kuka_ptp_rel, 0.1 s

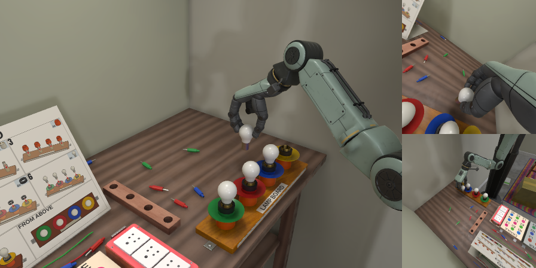R joints 46 8 112 13 -85 -19, 485 -327 1013, 0 0 -100, 91 -41 0, 36, tips 20 27 148, 31 83 150, 8 82 149, -13 51 68. Torso joints 787. Base. Camera 347 495 1447, 28 -83 -48, -95 -32 1

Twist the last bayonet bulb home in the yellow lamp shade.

PTP_REL {A1 3.63, A2 -0.34, A3 0.71, A4 2.83, A5 -1.17, A6 -3.64}
GRIP(21.3)
